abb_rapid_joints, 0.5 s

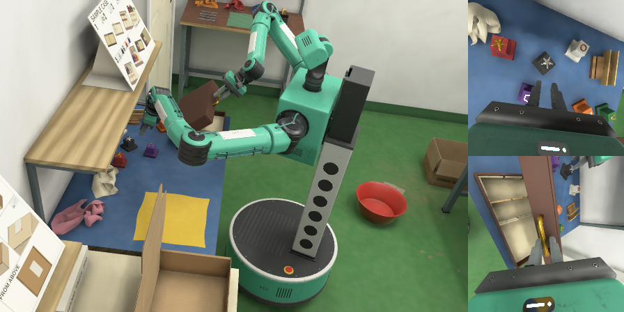R joints 124 18 -100 132 -107 74 12, 445 30 981, 63 21 -75, 71 23 66, 16. L joints 102 54 -101 101 80 -73 74, 666 308 882, 38 0 -93, 38 -91 16, 21. Torso joints 480. Base. Camera -142 1690 2007, 22 -76 -61, -92 -36 13
T_ROB_R: MoveAbsJ [124.1,18.4,-99.9,132.0,-107.4,74.2,11.8], vmax, fine, tool0;
T_ROB_R: g_MoveTo 15.9;
T_ROB_L: MoveAbsJ [102.2,54.0,-100.8,101.5,80.1,-72.7,73.8], vmax, fine, tool0;
T_ROB_L: g_MoveTo 20.8;
Set_torso [480.2];
Set_base [0.0,0.0,0.0];

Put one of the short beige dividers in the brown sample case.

T_ROB_R: MoveAbsJ [124.3,17.8,-100.5,132.7,-108.1,74.3,13.1], vmax, fine, tool0;
T_ROB_R: g_MoveTo 15.8;
T_ROB_L: MoveAbsJ [99.5,40.4,-100.5,91.6,78.4,-74.6,80.3], vmax, fine, tool0;
Set_torso [481.8];
Set_base [-0.1,0.0,0.0];
